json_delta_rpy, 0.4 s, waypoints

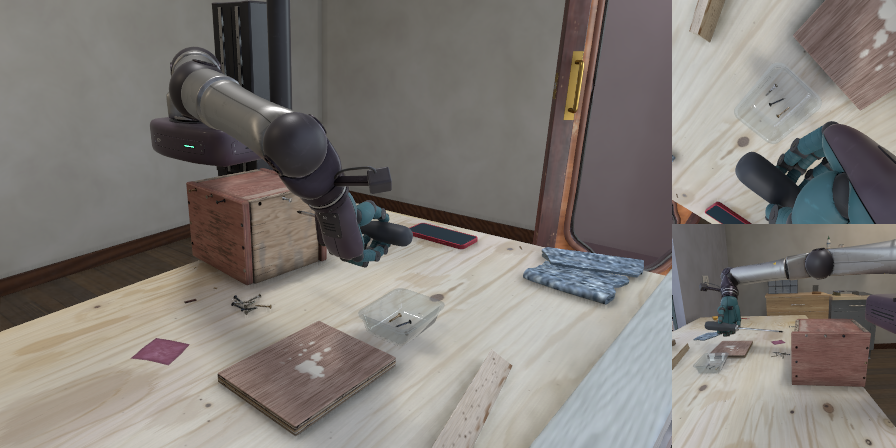R 199 627 151, -97 -4 -22, 22 3 -97, 22, tips 13 27 124, 22 63 125, 5 65 125, -13 63 122, -28 61 109. Camera 825 1052 422, -73 -60 -32, -64 77 0

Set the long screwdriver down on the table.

{"arm": {"position": {"x": -4.7, "y": 20.6, "z": 0.4}, "rotation": {"roll": -1.6, "pitch": -17.4, "yaw": 2.7}, "grip": 0.08, "thumb": {"thumb_x": 3.5, "thumb_y": 34.9, "thumb_z": -13.9}, "index": {"index_x": -1.8, "index_y": -21.5, "index_z": -8.3}, "middle": {"middle_x": -0.3, "middle_y": -11.5, "middle_z": -5.1}, "ring": {"ring_x": 0.3, "ring_y": -5.8, "ring_z": -1.8}, "little": {"little_x": 0.1, "little_y": 0.8, "little_z": 0.0}}}
